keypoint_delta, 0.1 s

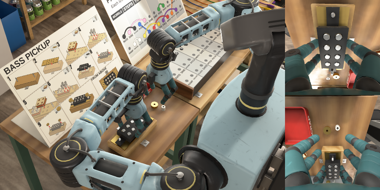R 65 925 868, 0 100 0, 80 0 -59, 51, tips 18 -34 131, 19 34 131, -19 34 131, -19 -34 131. L -19 961 755, 0 100 0, -81 0 59, 48, tips 19 32 130, 19 -32 131, -19 -32 131, -19 32 131. Base. Camera 1016, 1 73 68, 100 -1 0

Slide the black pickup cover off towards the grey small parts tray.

R500500500504500498496500503t500500500i500501500m500500500r500500500 L500481500512499491488499509t500488498i500519495m500520496r500480495 B500500500
